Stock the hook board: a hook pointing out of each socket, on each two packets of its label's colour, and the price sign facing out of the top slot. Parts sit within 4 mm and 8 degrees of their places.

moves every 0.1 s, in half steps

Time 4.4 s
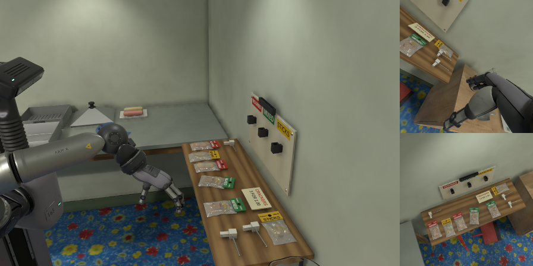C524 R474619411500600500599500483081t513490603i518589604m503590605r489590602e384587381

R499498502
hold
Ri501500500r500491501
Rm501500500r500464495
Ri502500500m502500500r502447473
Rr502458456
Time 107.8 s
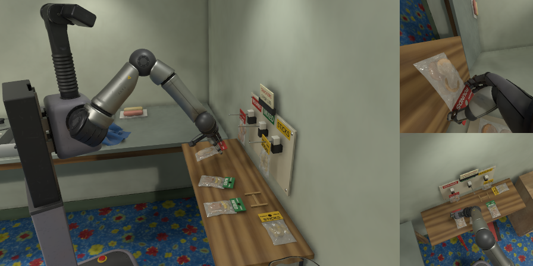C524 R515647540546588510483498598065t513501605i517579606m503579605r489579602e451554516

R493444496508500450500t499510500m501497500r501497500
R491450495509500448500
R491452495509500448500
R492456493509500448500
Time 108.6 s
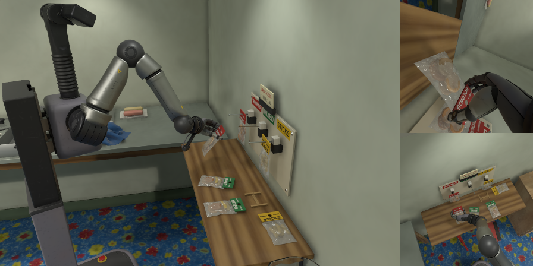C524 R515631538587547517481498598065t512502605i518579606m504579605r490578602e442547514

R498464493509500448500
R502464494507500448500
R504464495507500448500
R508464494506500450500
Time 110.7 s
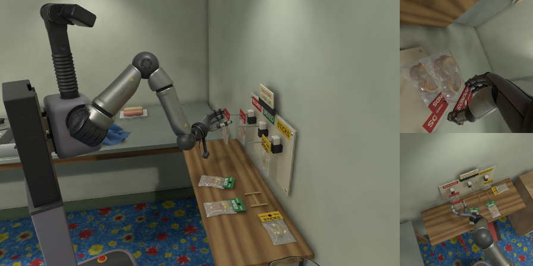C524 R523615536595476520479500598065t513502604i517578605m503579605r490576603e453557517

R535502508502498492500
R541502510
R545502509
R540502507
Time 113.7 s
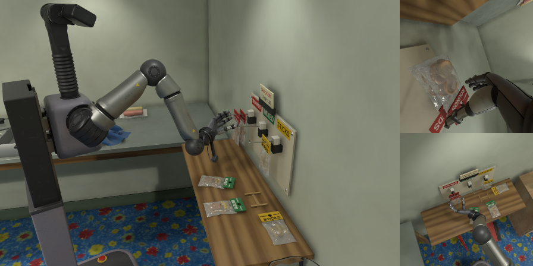C524 R528618537593471521479501598080t512493604i518585605m504586606r490586602e458563517

R434532477500504521500
R459532476501506534500
R480532475500508544500
R491532474501510548500
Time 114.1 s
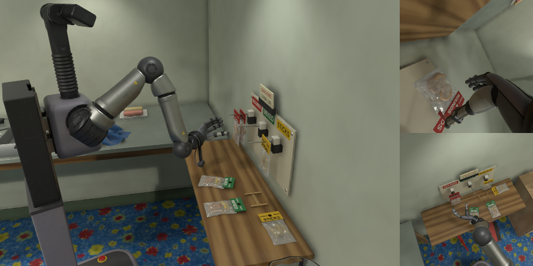C524 R520624533597485518482498598080t512493604i518585605m504586606r490586602e456561517

R495532474500510550500
R498530472502510551500
R498532472502510551500
R497530474500510550500
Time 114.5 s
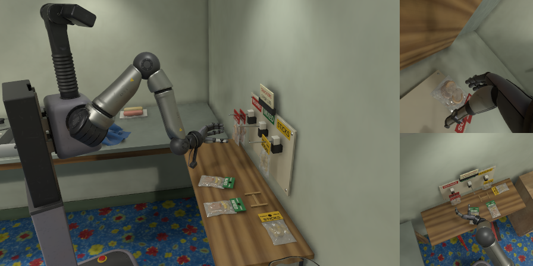C524 R520630528599511513488493599080t512493604i518585605m504586606r490586602e454557514

R497532474500510550500
R497530474500510550500
R499530475500510550500
R499532475500510550500
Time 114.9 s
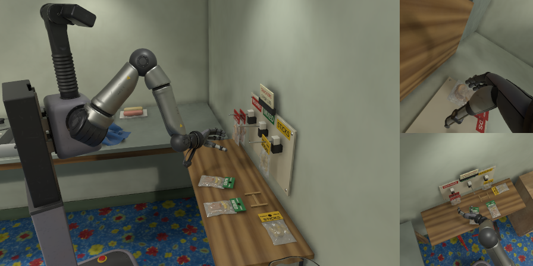C524 R519636524592537508495491599079t512494604i518585605m504586606r490586602e452553511

R501532475502510551500
R501532475502510551500
R501532473502510551500
R501532473501508548500
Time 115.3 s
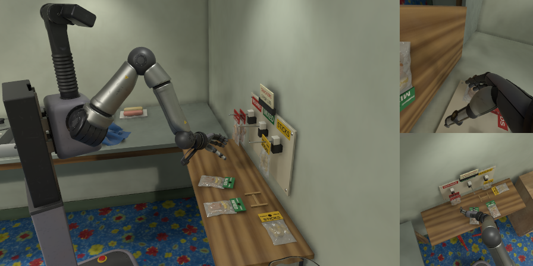C524 R519642520579561504503490599079t512494604i518585605m504586606r490586602e452552508

R501532473501508548500e513498464
R501532473500510550500e514502465
R501532473500510550500
R501534473500510550500
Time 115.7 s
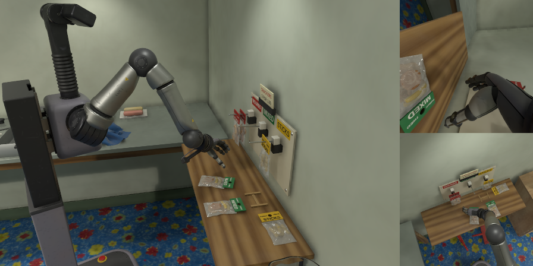C524 R519648516563578501509491599079t512494604i518585605m504586606r490586602e454552502

R501534473500510550500
R503534474500510550500
R503534474501510548500
R503532476501510546500
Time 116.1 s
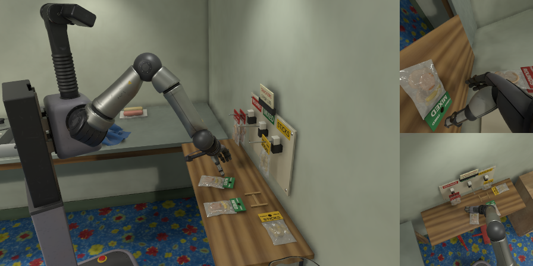C524 R519654511537593499517495598079t512494604i518585605m504586606r490586602e458556501

R502528478501508540500
R501522484499506531500
R499514489500504521500
hold
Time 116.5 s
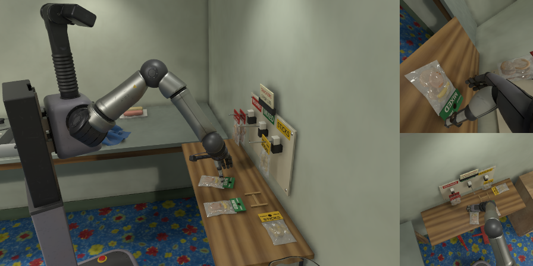C524 R519658509520598498521498598079t512494604i518585605m504586606r490586602e462561502

hold
hold
hold
R500514500
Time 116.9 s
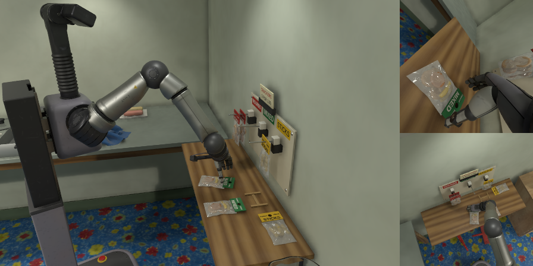C524 R519659508517599498522499598079t512494604i518585605m504586606r490586602e462561502

R502528499
R504538499
R506536500
R504532499
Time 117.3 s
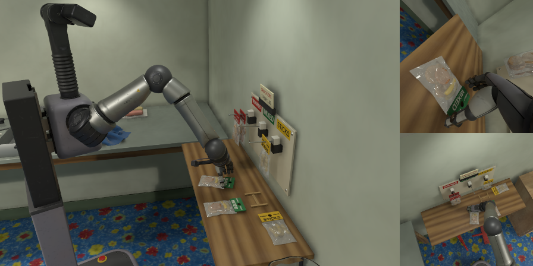C524 R520664508517599498522498598079t512494604i518585605m504586606r490586602e465565501

R502528501
R500520500
hold
hold
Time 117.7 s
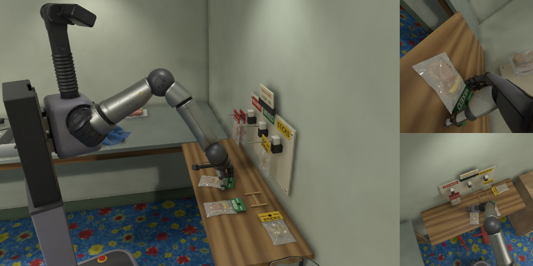C524 R520668508517599498522498598079t512494604i518585605m504586606r490586602e467568501

Rt500505500i500495500m500497500r500495500
Rt500506500m500491500r500494500
Rt500506500i500495500m500496500r500494500
Rt500505500i500495500m500496500r500495500
Rt500504501i500498501m500500499r500495500
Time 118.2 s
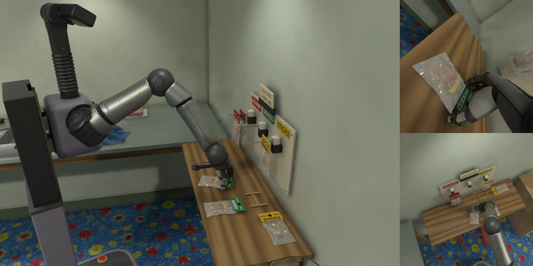C524 R520668508517599498522498598069t512499604i518580605m504581606r490579602e467568501

Rt500508501i500496501m500498500
Rt500513501i500494501m500497500r500498500
Rt500513501
Ri500493500m500497500r500498501
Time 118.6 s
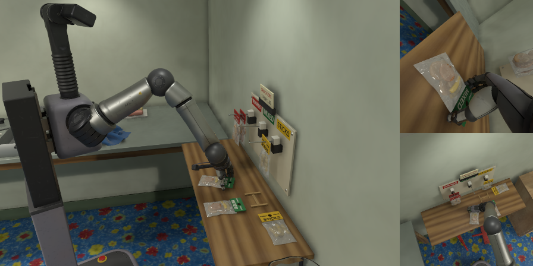C524 R520668508517599498522498598067t512500605i518579606m503580605r490578602e467568501

hold
R499500502
Rt500512500m500497500r500499500
hold
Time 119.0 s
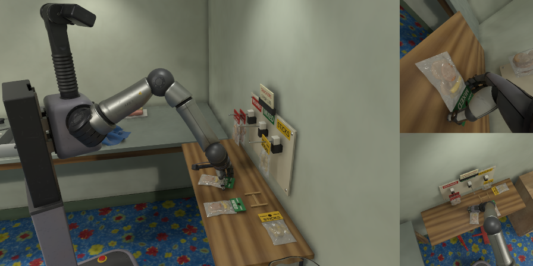C524 R520668508517599498522499598065t512501605i518578605m503579605r490578602e467568501

hold
R494476500
R488452499499500496500
R485428500498498485500
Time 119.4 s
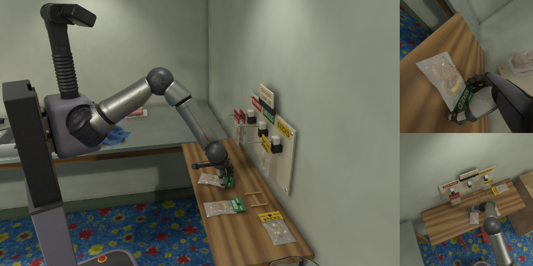C524 R520666507517599498522499598064t512502605i518578605m503579605r490578602e465566501

R483418501498496472500e450428487
R484420504497496460500
R486426504497496453500
R486432504497494451500
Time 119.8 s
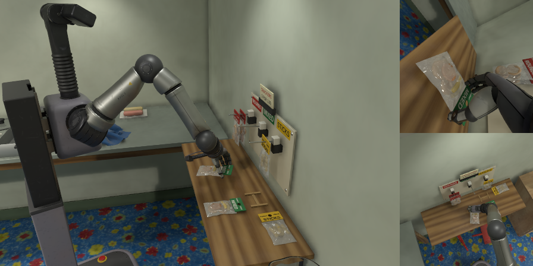C524 R518653508534594497519496598064t512502605i518578605m503579605r490578602e457555499

R488438505497494451500
R489442503496492451500
R489446503496492451500
R489448501496492451500
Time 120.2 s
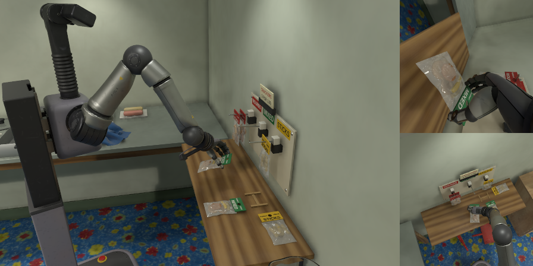C524 R518645508555583498515493599064t512502605i518578605m503579605r490578602e450548496

R489452501496492451500
R492454500497492451500
R494458500498492449500
R494460498498490449500
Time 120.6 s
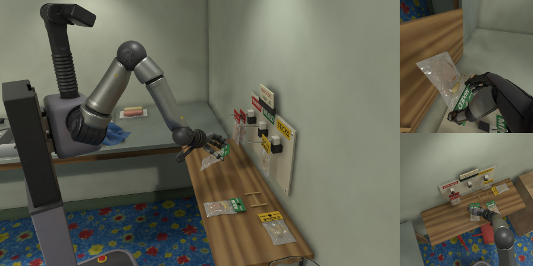C524 R517636508577564500508491599064t512502605i518578605m503579605r490578602e447545496

R497464497496490449500
R497466497496490451500
R499468496496490451500
R501468496497488451500
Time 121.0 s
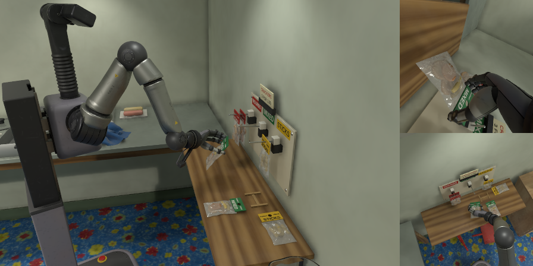C524 R517630508591541503500492600064t512502605i518578605m503579605r490578602e448546496

R506468495498488449500
R510468495498488449500
R512468495497488451500
R516466494497488451500
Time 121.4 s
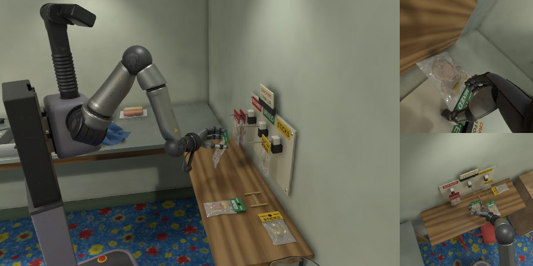C524 R519624507598515509492494599064t512502605i518578605m503579605r490578602e452549493

R519464493497488451500
R526460491497488451500
R530460490496488455500
R533464493499490462500
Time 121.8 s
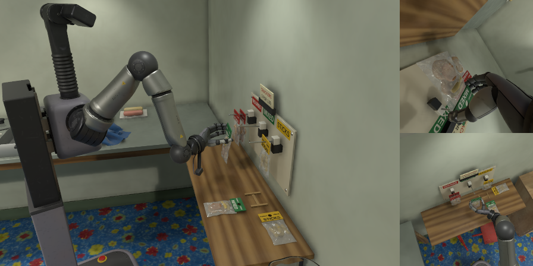C524 R523618506598490516484498599064t512502605i518578605m503579605r490578602e456552490

R533472495498492472500
R523482498499496481500
hold
hold
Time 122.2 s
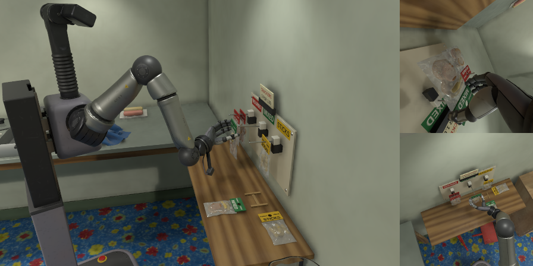C524 R527614505596478519481502598064t512502605i518578605m503579605r490578602e459555489

hold
hold
R510500503500498500500
R520500504500496500500
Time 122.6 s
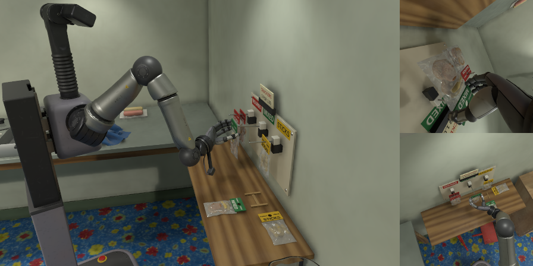C524 R528614505595477520480502598064t512502605i518578605m503579605r490578602e459555489

R530502505
R534504506
R538504507
R543504510
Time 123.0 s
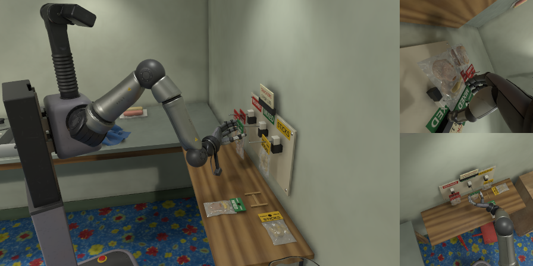C524 R533614506595477521479501598064t512502605i518578605m503579605r490578602e461558489

R547504511
R549504510
R547504510
R543504508
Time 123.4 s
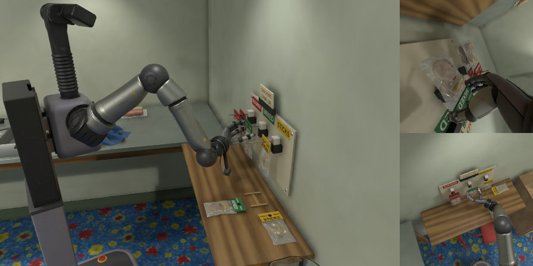C524 R541615508595477521479501598064t512502605i518578605m503579605r490578602e464561489

R529502506
Rt501510501i499493501r501498500
R503500503
hold
